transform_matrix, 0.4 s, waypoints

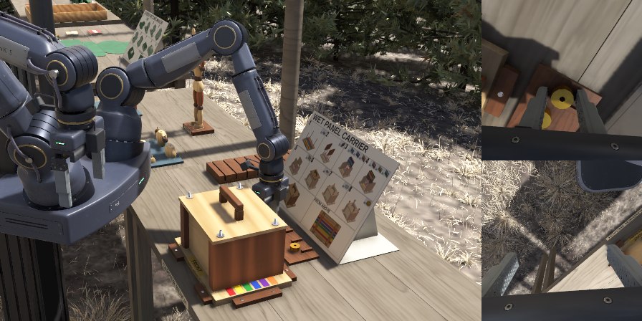R 269 -372 1141, 0 0 -100, 0 100 0, 110. L 505 193 803, 0 0 -100, 42 91 0, 35. Base. Camera 800 -1221 1629, -24 88 -41, 96 27 2
right matrix: -1.000 0.000 -0.002 0.269 0.000 1.000 0.000 -0.372 0.002 0.000 -1.000 1.141; gripper: 0.110
left matrix: -0.906 0.422 -0.002 0.505 0.422 0.906 0.001 0.193 0.002 0.000 -1.000 0.803; gripper: 0.035
base: 0.000 0.000 0.000

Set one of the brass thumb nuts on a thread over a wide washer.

right matrix: -1.000 0.000 -0.001 0.269 0.000 1.000 -0.001 -0.372 0.001 -0.001 -1.000 1.141
left matrix: -0.906 0.422 -0.001 0.505 0.422 0.906 0.001 0.193 0.001 0.000 -1.000 0.804; gripper: 0.000
